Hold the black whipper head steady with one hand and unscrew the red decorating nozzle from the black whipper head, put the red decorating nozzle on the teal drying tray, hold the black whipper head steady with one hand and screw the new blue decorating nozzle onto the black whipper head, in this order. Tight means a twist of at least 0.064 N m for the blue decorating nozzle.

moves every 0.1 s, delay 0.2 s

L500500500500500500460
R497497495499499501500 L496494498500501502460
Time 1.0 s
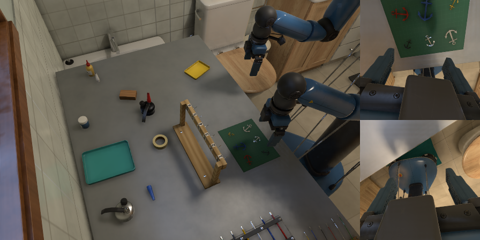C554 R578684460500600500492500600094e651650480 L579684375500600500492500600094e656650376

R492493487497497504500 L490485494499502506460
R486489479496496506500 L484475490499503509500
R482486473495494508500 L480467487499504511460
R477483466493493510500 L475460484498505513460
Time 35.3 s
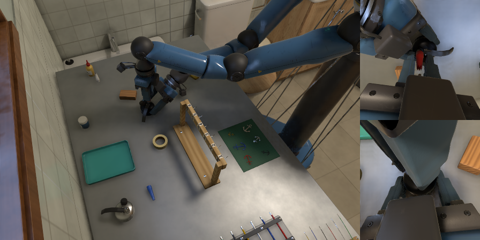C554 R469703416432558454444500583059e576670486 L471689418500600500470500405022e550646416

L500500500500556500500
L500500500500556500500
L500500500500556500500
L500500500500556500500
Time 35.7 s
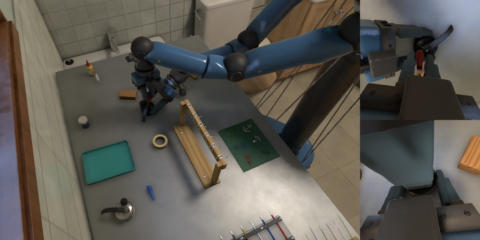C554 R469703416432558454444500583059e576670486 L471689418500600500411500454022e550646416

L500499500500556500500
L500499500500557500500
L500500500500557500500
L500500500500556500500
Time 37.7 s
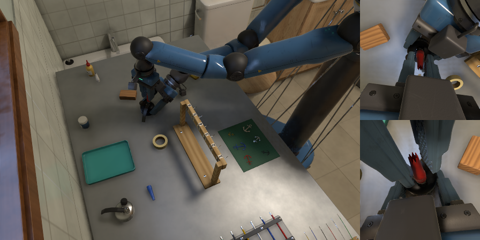C554 R469703416432558454444500583059e576670486 L471689418500600500578500438022e549645416

hold
hold
L500500500500496500500
L500500500500476500500
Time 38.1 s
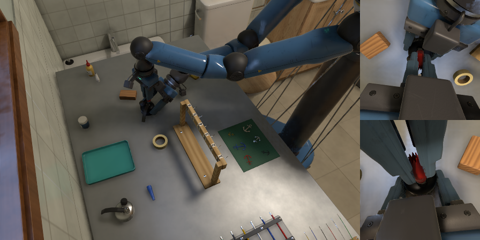C554 R469703416433558454444500583059e576670486 L471689418500600500572500431012e549645416

L500500500500455500500
L500500501500446500500
L500500501500444500500
L500500501500444500500
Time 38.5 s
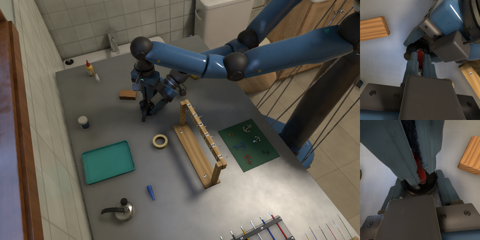C554 R469703416433558454444500583059e576670486 L471689418500600500596500470012e549645416

L500500501500444501500
L500500501500444501500
L499500500501444500500
L499500500501444500500
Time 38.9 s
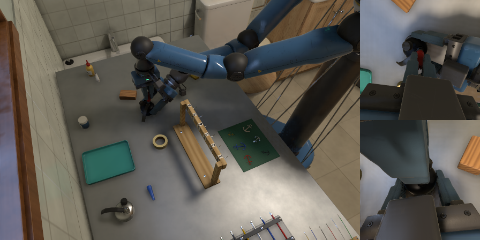C554 R469703416433558454444500583059e576670486 L471689418500600499585500553012e549646416

L499500500500444501500
L499500500500444501500
L499500500500444500500
L499500500500444500500
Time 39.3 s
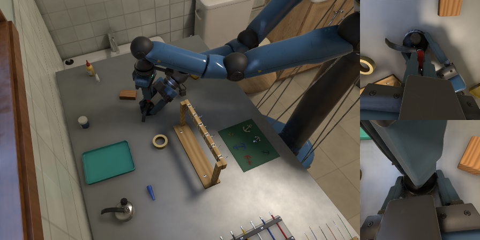C554 R469703416432558454444500583059e576670486 L471688418500600500515500599012e549645416

L499500500500443501500
L499500500500443501500
L499500500500444501500
L499500500500444501500
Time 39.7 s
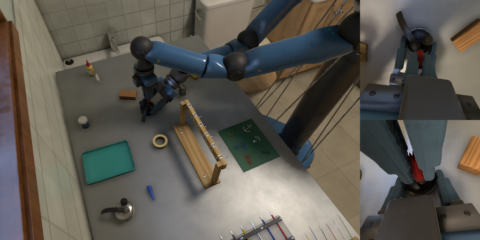C554 R469703416432558454444500583059e576670486 L471688419500600500434500575012e549645416

L500500499500444501500
L500500499500444500500
L500500499500444500500
L500500500500444501500
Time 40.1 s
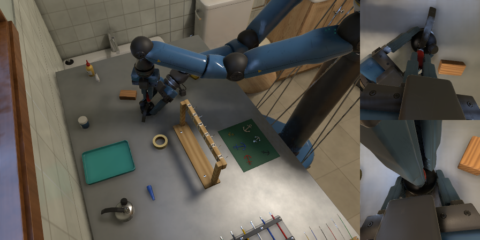C554 R469703416432557454444500583059e576670486 L471688419500600500400500499012e549645416

L500500500500444501500
L500499500500443500500
L500498500500447500500
L500497500500468500500
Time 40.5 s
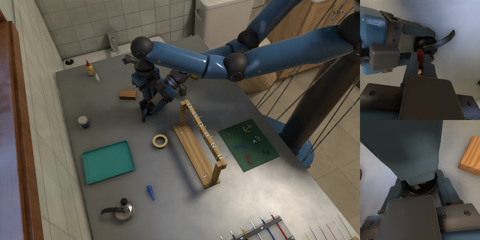C554 R469703416432557454444500583059e576670486 L471688418500600500435500424012e549646416

L500497500
hold
L500499500500500500500
hold
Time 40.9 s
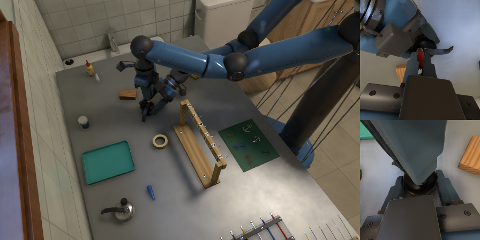C554 R469703416433558454444500583059e576670486 L471687418500600500470500405012e549645416

hold
R500500500500500500510
R500500500500500500509
hold
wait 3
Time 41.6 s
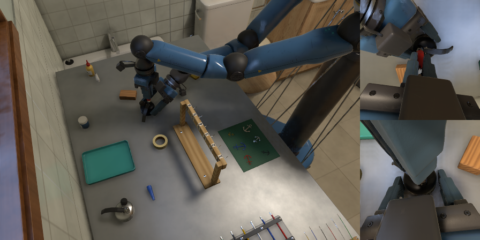C554 R469703416432558454444500583069e576670486 L471687418500600500470500405012e549645416

R504498503500500500507 L501494500
R512495508 L501483499
R520492513500500500526 L502479488499501501500
R525489516 L505485470498502503500
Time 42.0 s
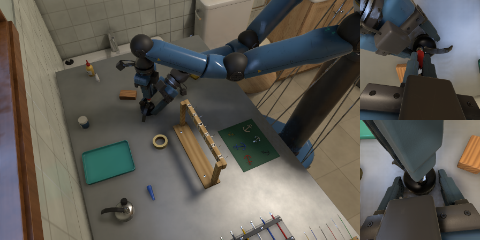C554 R470703417433558454444500583068e577671486 L471685418500600500470500405012e549645416

R525486516 L508493455497503505500
R522484514 L509498445496504507500
R515482510 L509500441496505507500
R506483504 L510501441495504506500
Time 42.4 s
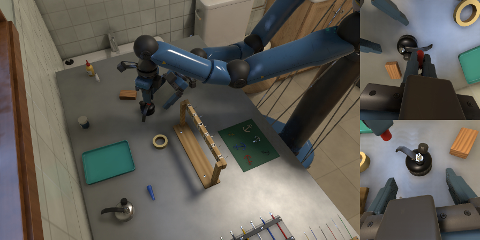C554 R481697424432557454444500583094e586680492 L473680404493600497466495406012e551649410

R501487501 L510500441495504505500
R500494500 L509500441495505505500
L509499441495505506500
L510499441495504506500
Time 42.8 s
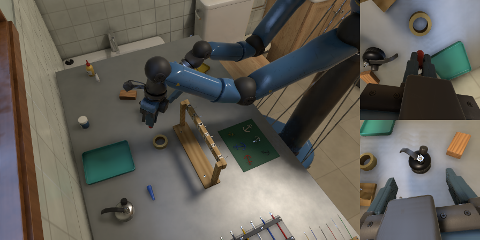C554 R484691426433558454444500583094e588682493 L478680377484598491461485409012e557657399

L511499442495504506500
L512499442495504506500
L516500443496504504500
L522500446498504501500
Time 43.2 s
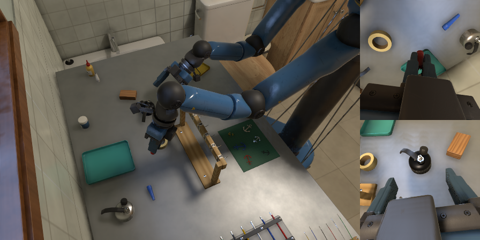C554 R484691425433558454444500583094e588682493 L482679351474595486456475414012e563660387

L529500449499504498500
L535500453500504496500
L539501456502504494500
L541501457503504493500
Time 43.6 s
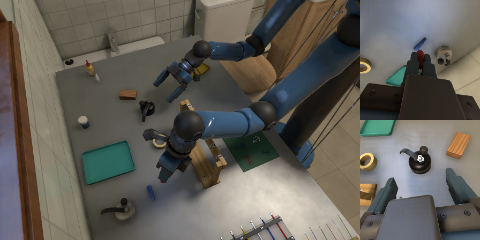C554 R483691425433558454444500583094e588682493 L493679327473595485451473417012e569661375

L542501458503504492500
L542501457502504492500
L541501457503504493500
L541500458503504493500
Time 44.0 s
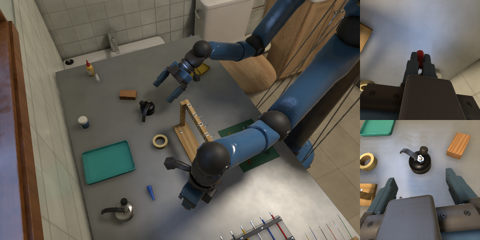C554 R484691425433558454444500583094e588682493 L512680308482598490443482420012e575658363

L541500459503504493500
L539500461503504493500
L534500465502504494500
L529500471502503495500
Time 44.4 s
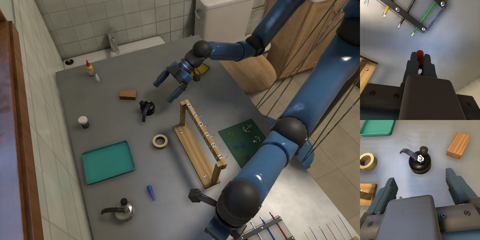C554 R484691425433558454444500583094e588682493 L530681289492600496437492423012e581650352

L523500477501502496500
L516499483501501498500
L509499490501501499500
L504500496500501499500
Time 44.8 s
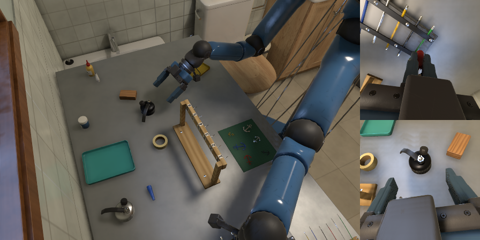C554 R484691425432558454444500583094e588682493 L542681277499600500433499426012e585641343

hold
hold
hold
B500500497
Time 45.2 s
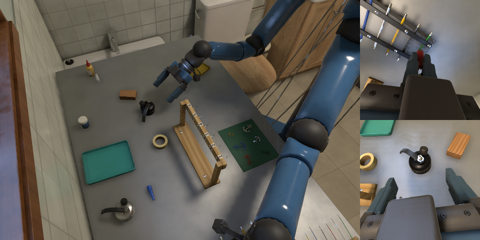C554 R484691425432558454444500583094e588682493 L543681275500600500432500426012e586638341

B500502488
B499504476
B498506464
B498507453
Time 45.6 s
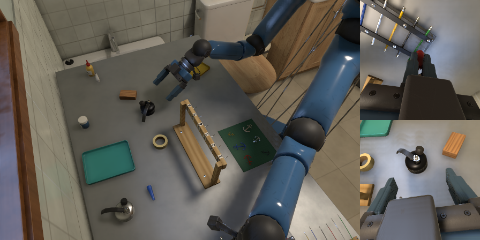C554 R483691429431558456446500584094e588682494 L539681277500600500431500428012e584638342

B498509443
B498511436
B498512430
B498512426
